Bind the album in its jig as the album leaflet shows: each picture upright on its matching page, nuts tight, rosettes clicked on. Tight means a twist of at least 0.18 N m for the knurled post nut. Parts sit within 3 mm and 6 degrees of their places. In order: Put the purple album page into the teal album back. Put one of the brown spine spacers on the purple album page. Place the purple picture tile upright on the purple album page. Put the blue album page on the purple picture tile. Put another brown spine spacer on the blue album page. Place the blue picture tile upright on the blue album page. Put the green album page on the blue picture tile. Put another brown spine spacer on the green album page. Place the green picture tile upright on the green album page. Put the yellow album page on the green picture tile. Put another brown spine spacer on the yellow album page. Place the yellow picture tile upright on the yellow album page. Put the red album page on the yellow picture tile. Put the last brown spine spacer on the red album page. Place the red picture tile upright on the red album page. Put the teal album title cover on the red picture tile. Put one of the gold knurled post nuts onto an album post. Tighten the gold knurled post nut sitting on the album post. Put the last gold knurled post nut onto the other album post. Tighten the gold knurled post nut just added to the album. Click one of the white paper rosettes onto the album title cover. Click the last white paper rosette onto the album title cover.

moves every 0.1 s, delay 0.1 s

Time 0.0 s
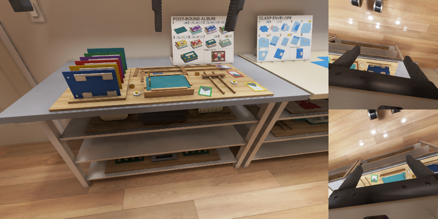C537 R513510318500600500400500496110e565471270 L443502301500600500400500496110e402477250 E498537

hold
R500498500 L500498500
R500494500e500494500 L500494500e500494500
R500488500e500486500 L500487500e500487500
R500482500e500481500 L500482500e500481500
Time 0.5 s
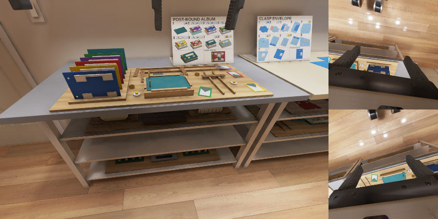C537 R513509318500600500400500496110e565472270 L443502301500600500400500496110e403478250 E498537

R500477500e499480500 L500477500e501479500
R500474500e498480500 L500474500e503478500
R500478500e499480500 L500478500e501479500
R500479500e500480500 L500480500e500480500
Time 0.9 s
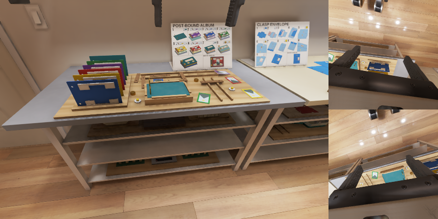C537 R513508318500600500400500496110e564471270 L443501301500600500400500496110e403476250 E498537

R500481500e500480500 L500481500e499480500
R500481500e500480500 L500480500e500480500
R500480500e500480500 L500480500e500480500
R500479500e500480500 L500479500e500480500
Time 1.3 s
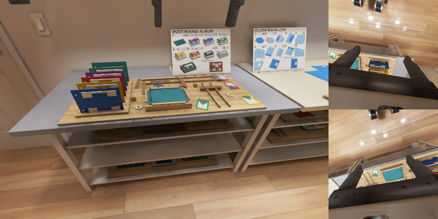C537 R513508318500600500400500496110e564472270 L443501301500600500400500496110e403477250 E498537

R500481500e501480500 L500481500e499480500
R500480500e500480500 L500480500e500480500
R500480500e500480500 L500481500e500480500
R500481500e500480500 L500481500e500480500
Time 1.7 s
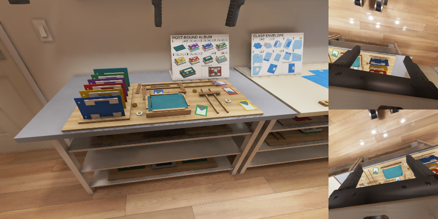C537 R513508318500600500400500496110e564472270 L443501301500600500400500496110e403477250 E498537

R500481500e501480500 L500481500e500480500
R500480500e500480500 L500480500e500480500
R500482500e501480500 L500482500e499481500
R500487500e502481500 L500487500e497483500
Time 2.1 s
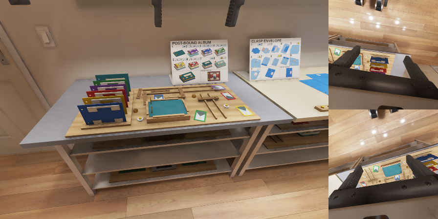C537 R513508318500600500400500496110e564472270 L443501301500600500400500496110e403477250 E498537

R500494500e502489500 L500494500e497490500
hold
hold
hold
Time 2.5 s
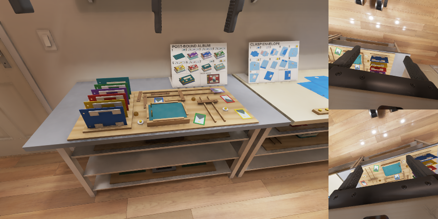C537 R513510318500600500400500496110e565471270 L443503301500600500400500496110e402477250 E498537

R500499500
hold
B504500501
B512500502
B523500504
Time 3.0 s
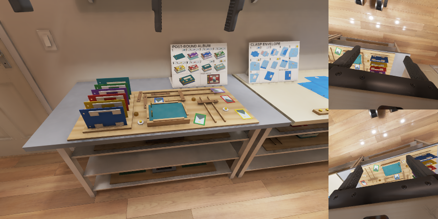C536 R513510318500600500400500496110e565471270 L443502301500600500400500496110e402477250 E498537

B534500505
B543500507
B551501509
L500500501 B558501510
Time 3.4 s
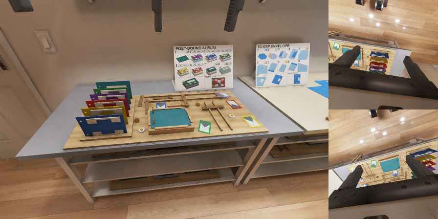C537 R513510318500600500400500496110e565471267 L443502301500600500400500496110e402477247 E498537

B563500510
B565500511
B566501511
B566501511
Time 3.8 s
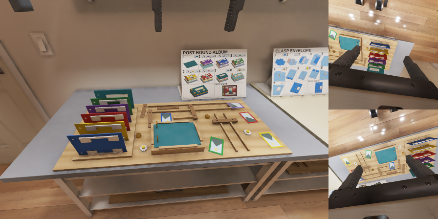C537 R513510318500600500400500496110e565471266 L443502301500600500400500496110e402477246 E498537

B563501511
B558501510
B552500509
B545500508
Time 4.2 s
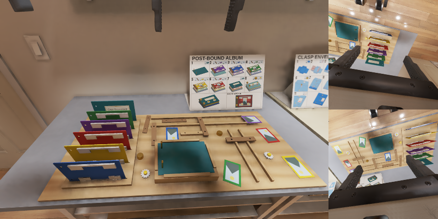C537 R513510318500600500400500496110e565471267 L443502301500600500400500496110e403477247 E498537

B536500506
B526500504
B516500502
hold
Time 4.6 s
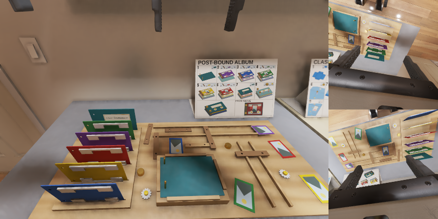C537 R513510318500600500400500496110e565471269 L443503301500600500400500496110e402477249 E498537

hold
hold
hold
hold
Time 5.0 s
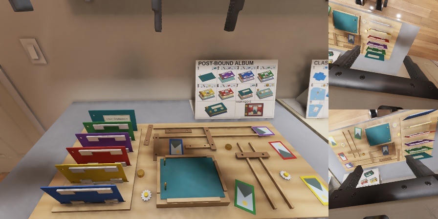C537 R513510318500600500400500496110e565471271 L443502301500600500400500496110e402477250 E498537

hold
hold
hold
E497511
E490533
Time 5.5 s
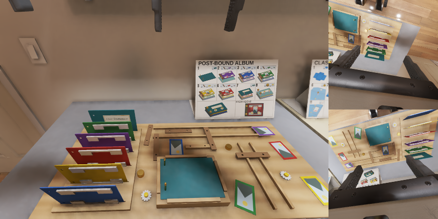C537 R513510318500600500400500496110e565471270 L443502301500600500400500496110e402477250 E498537

E483555
E481560
E486545
hold
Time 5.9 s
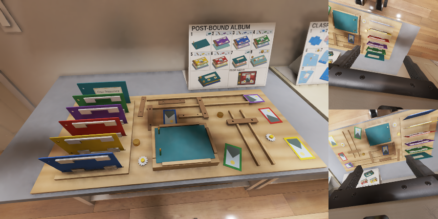C549 R508505321500600500401500490110e562466276 L439498300500600500401500490110e401473245 E494549

hold
hold
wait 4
L500500501
L499501502501500500500
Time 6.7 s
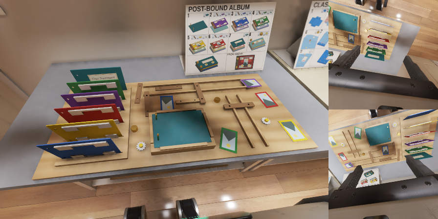C552 R506504322500600500401500488110e561465278 L438497299500600500401500488110e401471244 E493552

L498501505503500499500
L497501507505500499500
L496502510506500499500e498500495
L495503513507501499500e498500494
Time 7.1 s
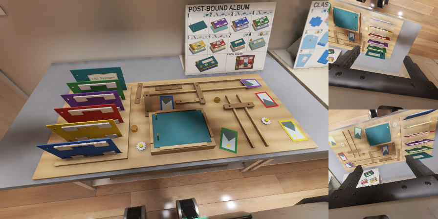C552 R506504322500600500401500488110e561465278 L437497301501600504401501488110e400472244 E493552

L493502516509501499500e497501494
L491502518511501499500e495502493
L490502520512501499500e494502492
L488501522513502500500e494503492
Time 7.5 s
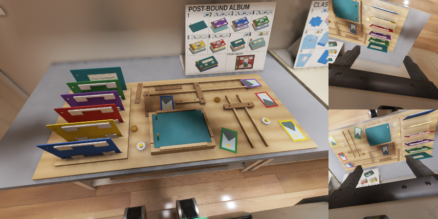C552 R506504322500600500401500488110e561465278 L434498308502599517401504490110e399472241 E493552

L485499525515503501500e494504491
L483498526517503501500e493504489
L482497527518504502500e492505488
L480495527519505503500e492506489
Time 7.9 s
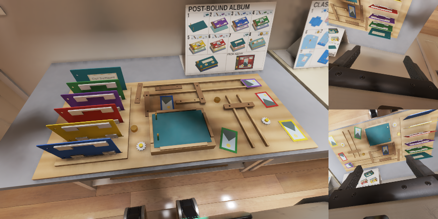C552 R506504322500600500401500488110e561465278 L428498318503593538400506495110e396474237 E493552

L478493528520505504500e491507488
L477491527521506506500e491507488
L476490526521507508500e490508487
L476488524522507509500e490509487
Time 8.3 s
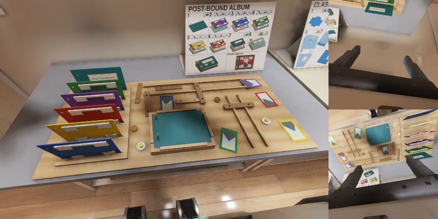C552 R506504322500600500401500488110e561465278 L419496330502578563400500504110e392477233 E493552

L477486522523508510500e490510486
L479484519524509511500e490512486
L481483516524510513500e490513487
L484483513524510515500e490513488
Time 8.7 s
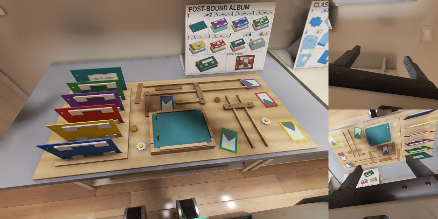C552 R506504322500600500401500488110e561465278 L409490340502552585403482513110e388481227 E493552

L486482509525510516500e490514487
L483481502526509519500e490516485
L477480495526506523500e490517482
L477482489525504525500e491518481
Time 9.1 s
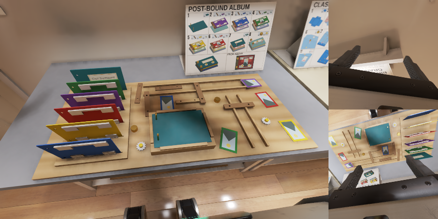C552 R506504322500600500401500488110e561465278 L402482344507519598413453515110e383487221 E493552

L485487484523505526500e492519481
L492492482521507526500
L490494482520507523500
L485495482518506519500e490527491
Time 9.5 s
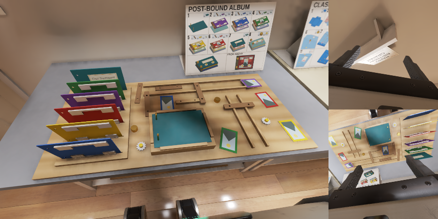C552 R506504322500600500401500488110e561465278 L394476338514487598439421499110e380496213 E493552

L485498483516506517500e490529494
L491506486514507517500e490530498
L498516490511508517500e490531504
L504525493507509518500e491530507
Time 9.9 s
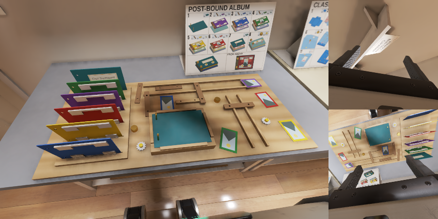C552 R506504322500600500401500488110e561465278 L389476330530470590462409482110e375508210 E493552

L511533496505511520500e493526509
L516540499502512521500e494523512
L520546501499513521500e494522515
L522550502497514521500e494520517
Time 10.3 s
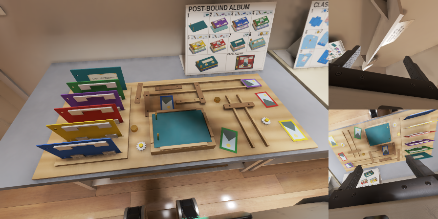C552 R506504322500600500401500488110e561465278 L393490328552475581486403479110e372519214 E493552

L523554503495515522500e496517519
L522557503493514523500
L520559503491514524500
Re500500500 L516558501490514524500e499509523
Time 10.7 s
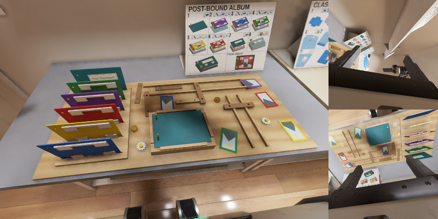C552 R506504322500600500401500488110e561465278 L403513329573500569514402485110e371527221 E493552

L511557500489513524500e500505522
L508558498488513527500e500503523
L503555498487511526500e501501522
Re501499500 L496548497487509524500e502498520
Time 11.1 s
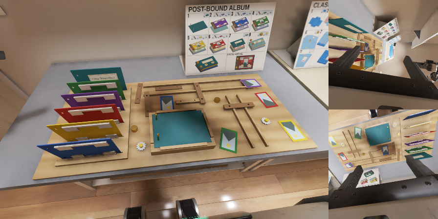C552 R506504322500600500401500488110e561465278 L408538329578538550547412494110e370531231 E493552

L491543496488508524500e502497520
Re500501500 L486536496488506524500e503496518
Re500501500 L482531495488505524500e503494518
L479525495489504523500e504494517
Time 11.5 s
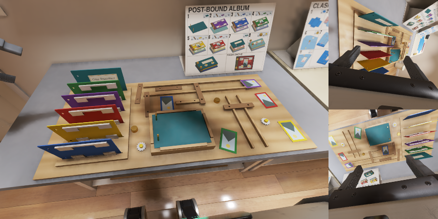C552 R506505322500600500401500488110e562465278 L405557328563571531575434501110e371530240 E493552

Re500501500 L477519495489503521500e503493515
L476514495490502520500e504491514
L477510496491501519500e504492513
L478506496492500518500e503494509
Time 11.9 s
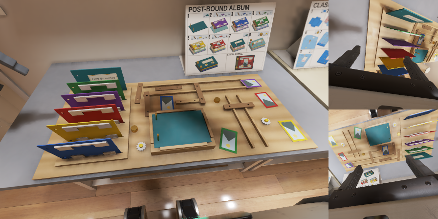C552 R506504322500600500401500488110e562465278 L395566326537592515592462506110e373526246 E493552

L479502496493499516500e503493508
L481500497494499514500e503492507
L482499498495499512500e503494507
L485498498496499510500e502496504
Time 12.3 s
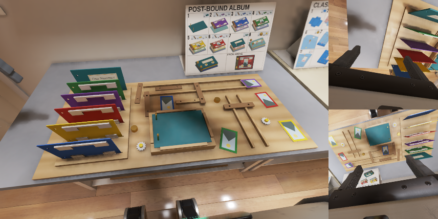C552 R506504322500600500401500488110e561465278 L386567324514599505599486509110e374523250 E493552

L489498498497499508500e502496504
L492498498498500506500
L495498499
L498499499499500501500
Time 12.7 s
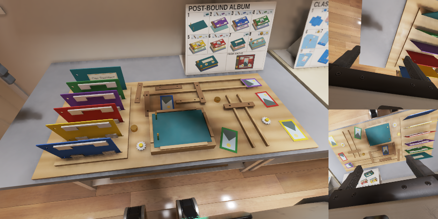C552 R506504322500600500401500488110e561465278 L380565323501600501599499511110e375521252 E493552

hold
hold
R496508501498504502460
R492517501495508504460
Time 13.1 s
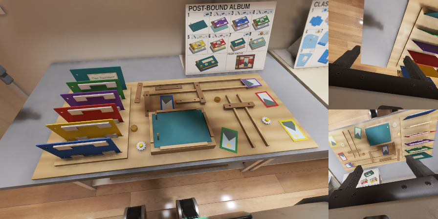C552 R506504322500600500401500488110e561465278 L380565323500600500599500511110e375520252 E493552

R487526503492513506460 L500501501
R483533504489518508460e505513521
R478543505487522511500
R474550506485525512500
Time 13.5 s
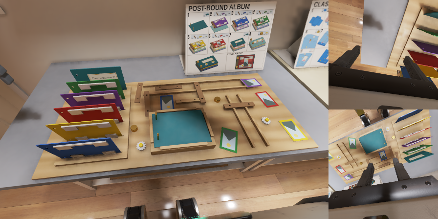C552 R501514323490599490401491508033e562469284 L380566323500600500599500511110e375521252 E493552

R472553507483527513500
R470553507483529514500e506525523
R471554508483529514500e506526521
R471554509483529514500e506530522
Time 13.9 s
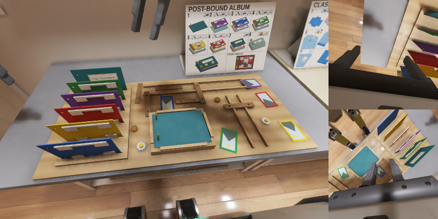C552 R489537326465590475415480549032e565480295 L380566323500600500599500511110e375521252 E493552

R470554511483529514500e505534523
R471553511483529514500e505538522
R473550511484528514500
R475547511485526513500
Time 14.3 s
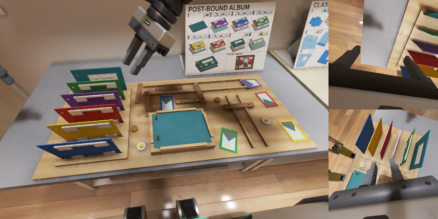C552 R476561330437574475448484584032e566494305 L380566323500600500599500511110e375521252 E493552

R478540510488522510500
R483532508490518508500
R488522506493513507500
R493515505496509504500
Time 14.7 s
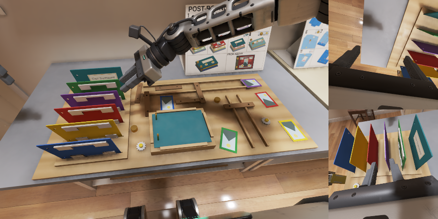C552 R467578334420558486481497598032e567512312 L380566323500600500599500511110e375521252 E493552

R496507503498505502500
hold
hold
hold
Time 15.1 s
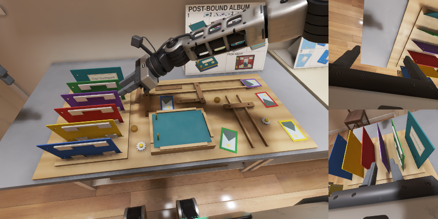C552 R465582335417555491489501599032e567518313 L380566323500600500599500511110e375521252 E493552

R491506499
R481512498
R477514497
R480513497
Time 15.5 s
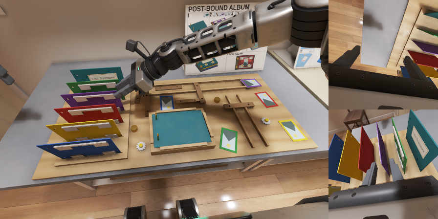C552 R459586335417555491489501599032e564520313 L380566323500600500599500511110e375521252 E493552

R484510498
R489507499
R494504500
hold
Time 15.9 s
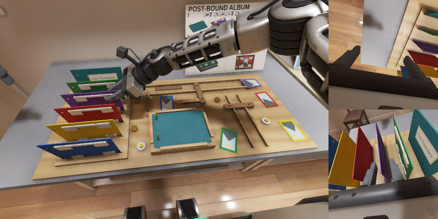C552 R453589334417555491489500599032e557524314 L380566323500600500599500511110e375521252 E493552

hold
R500500500500500500468
hold
hold
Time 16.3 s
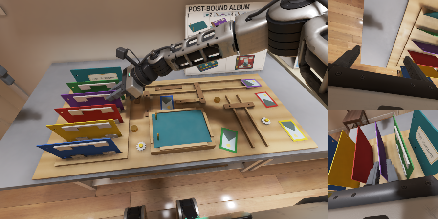C552 R453590334417555491489500599006e557525314 L380566323500600500599500511110e375521252 E493552

hold
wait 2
R500489499
R501476499e502479498
R501464499e502469496
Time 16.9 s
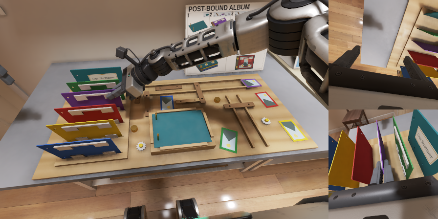C552 R453588334417555491490500599005e557523314 L380566323500600500599500511110e375521252 E493552

R502456501e504466494
R503446501e506460490
R505438501e507456486
R506435500499500500500e507456483
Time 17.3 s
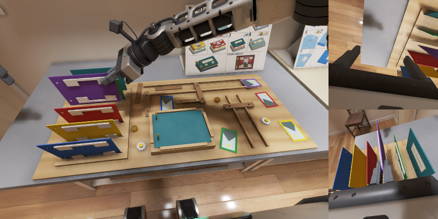C552 R454573334417555491489500599005e559508311 L380566323500600500599500511110e375521252 E493552

R510440499496500499500
R525463496486501497500
R540489493476503495500
R552502491467503494500
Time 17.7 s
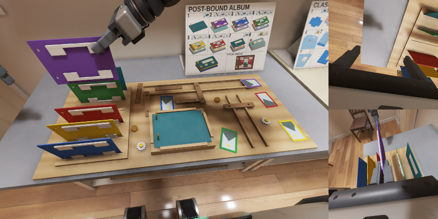C552 R460546333418556487491510599005e563493305 L380566323500600500599500511110e375521252 E493552

R559505489463503492500e536516500
R561506489461504491500e542527501
R562507489461504491500e542533500
R560511490462504492500e536532498
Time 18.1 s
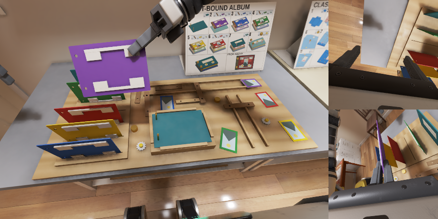C552 R484547329422551463500559581005e579498304 L380566323500600500599500511110e375521252 E493552

R557519491464503492500e531534497
R549532492469503493500e526540498
R543545494474502494500e518541499 L500500500
R538552495476502495500e512542499
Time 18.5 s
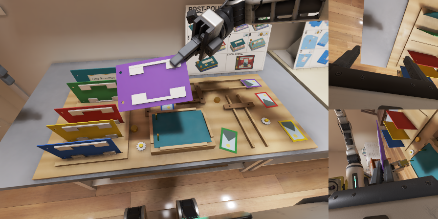C552 R508555325424535445512591541005e593513302 L380566323500600500599500511110e375521252 E493552

R535553495478502495500
R529546496482502496500
R522537497487501497500
R512529498493501498500e498525501
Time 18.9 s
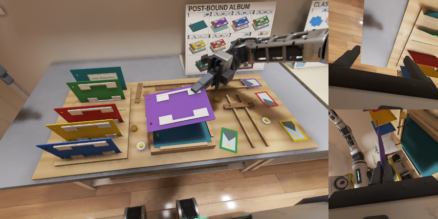C552 R523576323424520438519598509005e596529302 L380566323500600500599500511110e375521252 E493552

R505523499497500499500
R501513499
hold
hold
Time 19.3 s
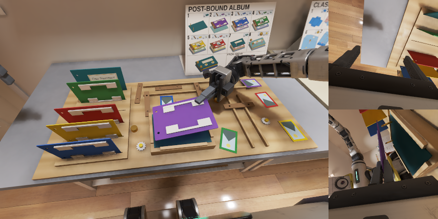C552 R526586322425517437521598502005e595537303 L380566323500600500599500511110e375521252 E493552

hold
hold
R500504502
R499508503501501501500
R499510502
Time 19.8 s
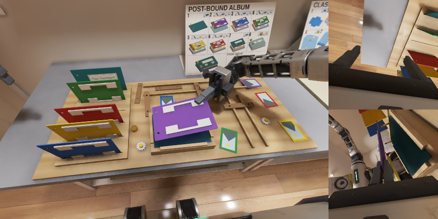C552 R526586322425518437521598502005e594537303 L380566323500600500599500511110e375521252 E493552

R499508501
R500505500
hold
hold
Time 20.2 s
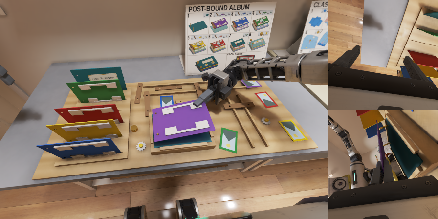C552 R526590323424517437520598503005e593540303 L380566323500600500599500511110e375521252 E493552

R500500500
R500501500
R500507500
R500514500
R500517500
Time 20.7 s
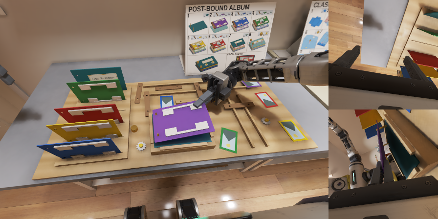C552 R526592323424518437520598503005e593540303 L380566323500600500599500511110e375521252 E493552

R500515500500500500510
R500509500500500500509
hold
hold
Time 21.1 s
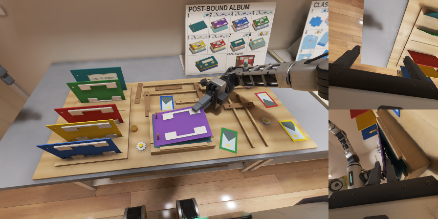C552 R526597323424517437520598503014e591544304 L380566323500600500599500511110e375521252 E493552

R500500500500500499500
R505502501500500496500
R510503502501500492500
R513503502502500489500
R514503503501500488500
